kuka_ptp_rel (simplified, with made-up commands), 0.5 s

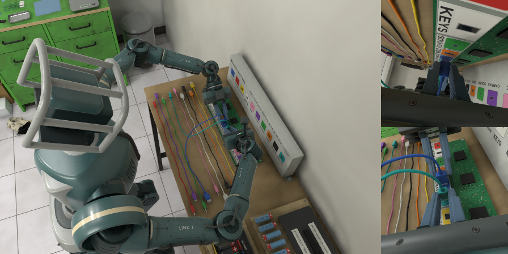R joints 68 14 -83 66 -63 44 -62, 534 111 52, 1 83 -55, 100 0 2, 15. L joints 74 47 -91 70 -37 61 -91, 535 171 51, 0 -83 -56, 100 -1 0, 18. Torso joints 343. Base. Camera 155 -513 1112, 19 53 -82, 94 -33 0

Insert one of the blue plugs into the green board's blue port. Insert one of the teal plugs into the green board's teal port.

R: PTP_REL {A1 -1.50, A2 -0.85, A3 0.36, A4 -2.16, A5 0.30, A6 0.17, A7 -2.27}
R: GRIP(0.0)
L: PTP_REL {A1 -1.72, A2 -1.21, A3 0.33, A4 -2.35, A5 0.19, A6 0.20, A7 -1.83}
L: GRIP(0.0)
SET_torso({t1 -0.9})
